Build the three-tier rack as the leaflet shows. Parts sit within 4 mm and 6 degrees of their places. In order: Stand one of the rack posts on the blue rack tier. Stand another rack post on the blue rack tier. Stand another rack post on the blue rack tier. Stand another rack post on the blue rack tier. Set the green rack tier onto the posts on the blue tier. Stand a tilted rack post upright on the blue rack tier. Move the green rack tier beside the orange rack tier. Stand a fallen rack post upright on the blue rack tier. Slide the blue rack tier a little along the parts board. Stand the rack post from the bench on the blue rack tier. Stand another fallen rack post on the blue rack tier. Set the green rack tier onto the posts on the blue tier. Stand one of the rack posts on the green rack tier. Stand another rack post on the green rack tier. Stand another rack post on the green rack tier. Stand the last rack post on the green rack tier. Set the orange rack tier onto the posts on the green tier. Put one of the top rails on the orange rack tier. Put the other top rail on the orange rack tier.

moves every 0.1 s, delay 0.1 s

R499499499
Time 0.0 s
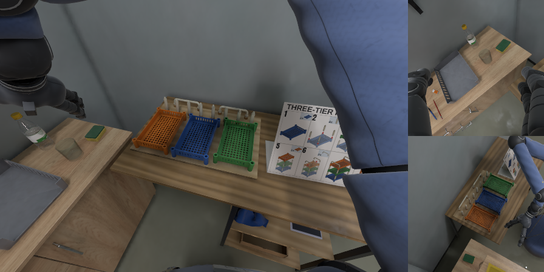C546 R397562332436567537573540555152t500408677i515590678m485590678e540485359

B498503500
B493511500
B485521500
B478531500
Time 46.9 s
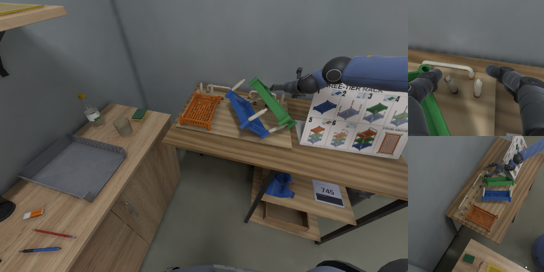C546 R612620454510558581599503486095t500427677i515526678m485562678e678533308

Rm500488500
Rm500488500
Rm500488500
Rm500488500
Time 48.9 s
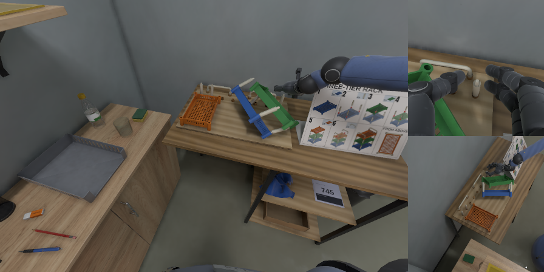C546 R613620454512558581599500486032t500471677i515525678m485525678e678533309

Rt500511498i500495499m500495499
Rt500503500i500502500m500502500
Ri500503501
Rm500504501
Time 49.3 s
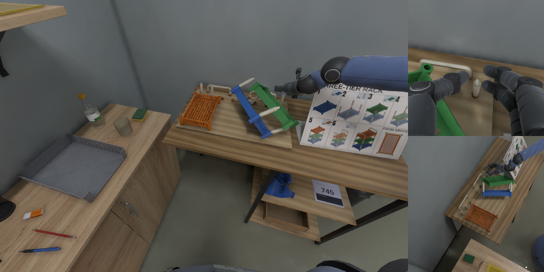C546 R613620454512558581599500486022t500477675i515521677m485521677e678533309

Rt500498501
R500500499i500501500
R500508500
R500516501
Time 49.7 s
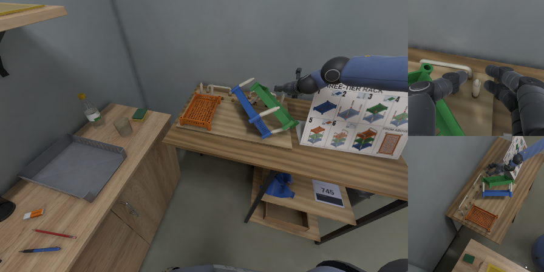C546 R613620454512558581599500486030t500473677i515525678m485525678e678533309

R500522502e497506506
R501522503t500506500i500494500m500494500
R500519502t500512500i500488500m500488500
R500514501t500509500i500492500m500492500
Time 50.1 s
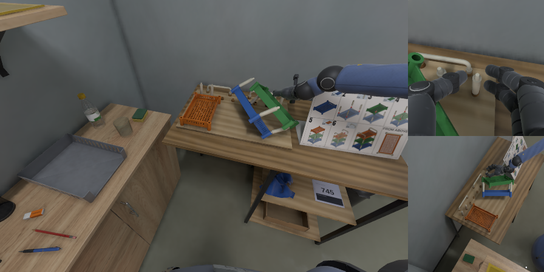C546 R613629455512558581599500486028t500474677i515525678m485524678e676535311

R499508499t500503499i500497499m500497499
R498504498500499499500t500505498i500496498m500495498
Rt500508496i500492497m500492497
R497501498t500507497
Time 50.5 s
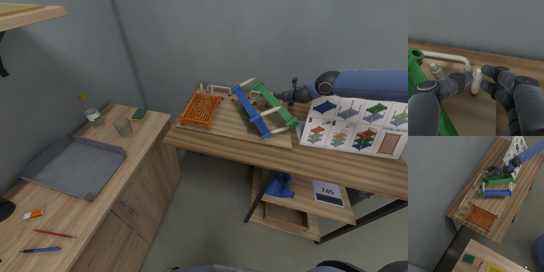C546 R614633456511558581599501486012t500483676i515518678m485518678e676537312

Rt500507497
hold
R497498498
R497490498
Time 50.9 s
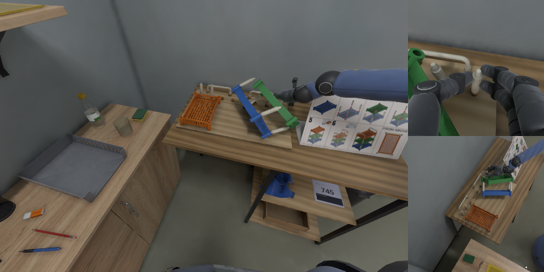C546 R614633456511558581599501486010t500484676i515517678m485517678e676537312

R496478497
R494466495t500505498i500495498m500494498
R490461490500501499500t500504499i500496499m500495499
R480464480500502500500e498484499
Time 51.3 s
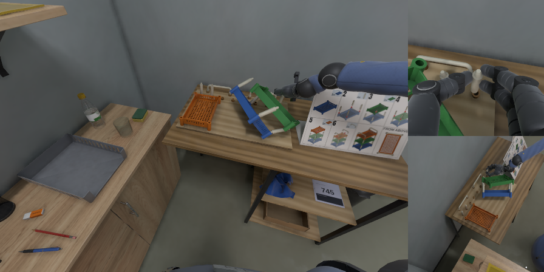C546 R612623454511558581599500486010t500484676i515516677m485517677e677534310

R470469472499503500500t500506497i500495498
R466471469499503499500t500508497i500494498m500494498
R466472469499503499500
R466472468499503500500m500493497
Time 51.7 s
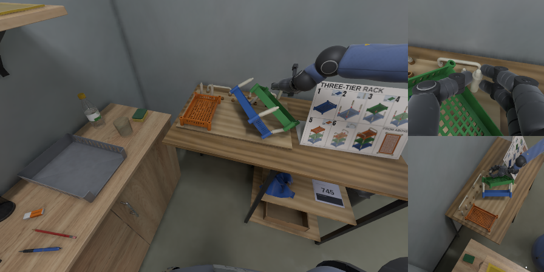C546 R601610443514558580599500483010t500484676i515516677m485516678e675527311

R466472467499503500500t500507497i500494498e483475516
R466473467499504500500t500506498m500493498e477469520
R465472467498504499500m500493498
R464474467498503499500
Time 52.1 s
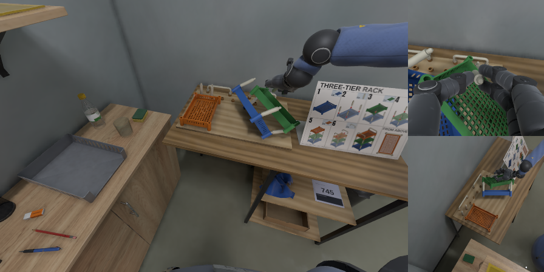C546 R587599429517559579598501479006t500486675i515513677m485515677e669517317

R464475467498503499500i500496499
R464479465498504500500
R463481465499504500500e457462524
R463486465499504499500e449453522
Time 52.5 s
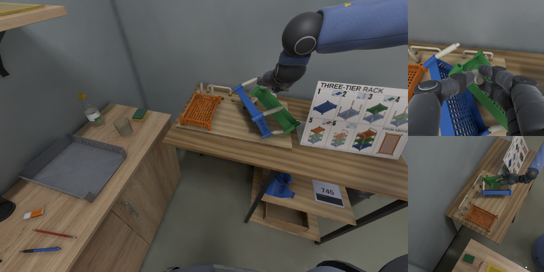C546 R573590415520560577597500475005t500486675i515513677m485515678e656502326

R464490466498504499500e441444517
R467494469498504499500e439445513
R471496472499504499500e442452509
R478498477e452461503
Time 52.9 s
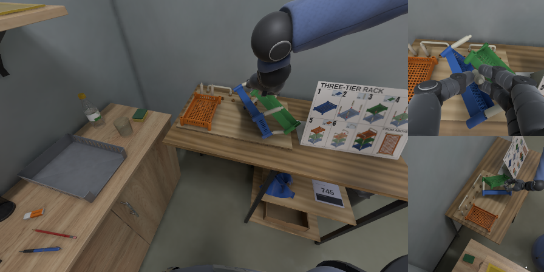C546 R559587402524561576596499471005t500486675i515513677m485515678e632480333

R485499484e465470497
R492499491m500492497e483483497
Rt500505498i500497499m500493497e498496499
Rt500504499i500498500m500494498
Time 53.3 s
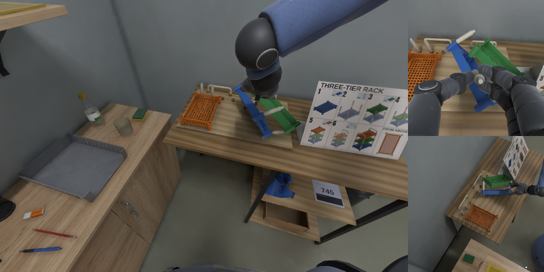C546 R554587396525561576595499469005t500486675i515513677m485515678e615466333

hold
hold
hold
R497498498
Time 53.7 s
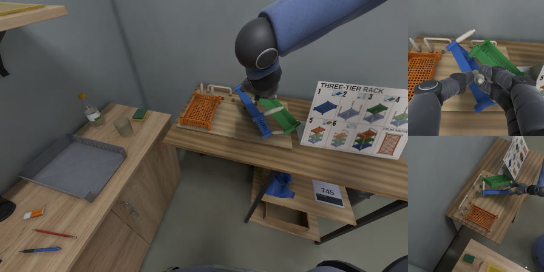C546 R554587396525561575595499469006t500486676i515513678m485515678e614466333

hold
hold
hold
R504493506498502501500e511495489
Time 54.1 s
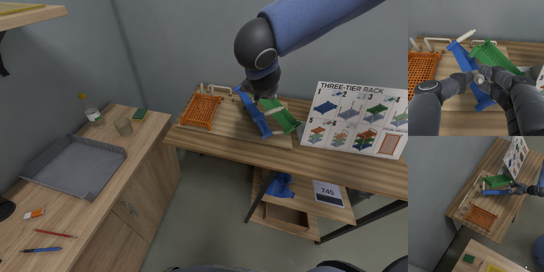C546 R554587396525561575595499469006t500486676i515513678m485515678e613465333

R510486514496505503500e516488479
R517479522494507504500e527492475
R523476528493508504500t500505498i500497499
R529476535492510505500i500498499
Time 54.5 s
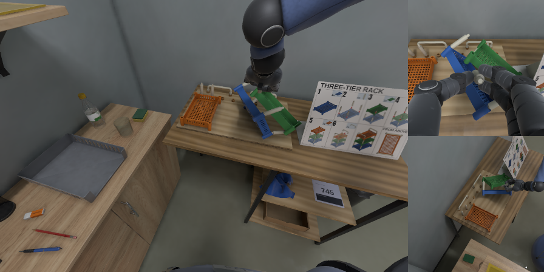C546 R560581404528567569592500462006t500486676i515513678m485515678e619461327

R533480539491511506500t500504498
R536487540490512506500e522514496
R538493539491512506500e514514502
R538497538491512506500e510516508
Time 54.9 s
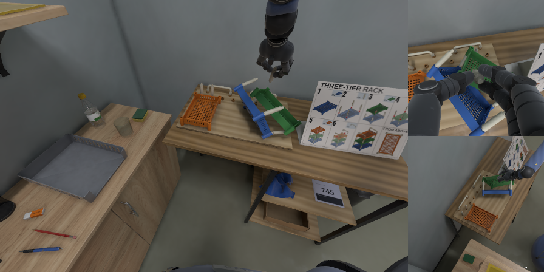C546 R574575420532578553585501447006t500486676i515513677m485515678e630465322

R540501538491512506500t500506498i500497499m500493497e506518513
R541504538491512505500t500505498i500498499m500494497e500518516
R541504538492512505500i500497499m500493497
R539504538492512505500t500506498
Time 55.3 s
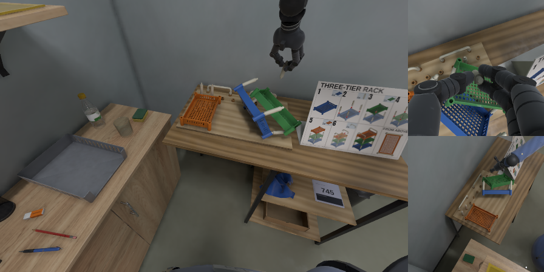C546 R592576437532588535574500432006t500486676i515513677m485515677e632472326

R539506537491512505500t500507497m500492497
R536516534491511505500i500496498
R530528529493510504500t500506498i500497499m500493498
R520541520495508503500t500507498i500496499m500492497e485532531
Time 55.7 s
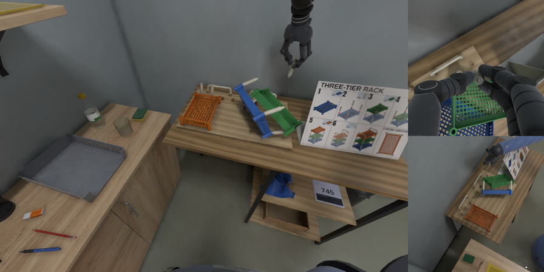C546 R608582452529594517562495421005t500486675i515513677m485514677e626480337

R511549511496506502500e490533526
R504549505497505501500e496537523
R500545502498504501500e500537519
R499539500t500503498i500498499m500494498e501529514
